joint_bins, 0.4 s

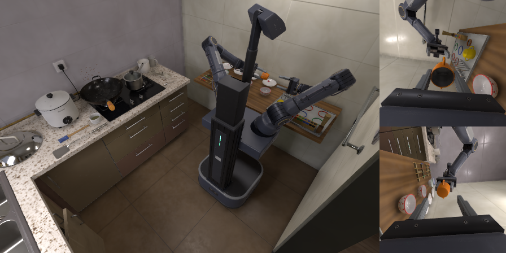R joints 28 39 23 112 61 63 -53, 423 -37 940, 1 100 -6, 0 6 100, 72. L joints 50 40 43 111 45 57 -36, 433 99 936, 9 -99 -12, -10 12 -99, 54. Torso joints 421. Base. Camera -914 -439 1782, 49 50 -72, 69 -73 -3

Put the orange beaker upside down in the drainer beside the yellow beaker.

131 137 131 127 133 132 120 167 122 150 135 126 127 133 107 113 128 128 128 128
